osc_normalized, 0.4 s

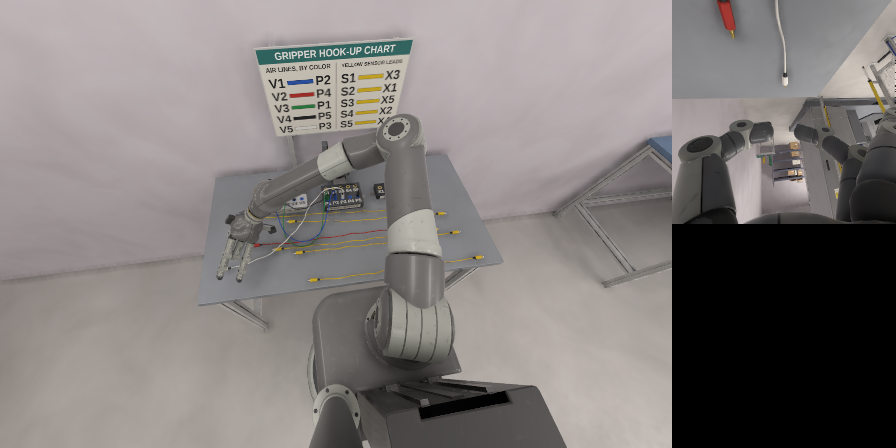R 429 460 989, -15 66 -73, -99 -8 13, 25, tips 0 -25 158, 30 125 157, 0 23 160, -30 124 157. Base. Camera 7 147 1763, 51 -8 -86, -15 -99 0

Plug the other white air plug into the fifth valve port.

[-0.109, 0.251, -0.355, 0.008, 0.009, 0.044, 0.68, 0.000, 0.000, 0.000, 0.000, 0.000, 0.000, 0.000, 0.000, 0.000, 0.000, 0.000, 0.000, 0.000, 0.000, 0.000]
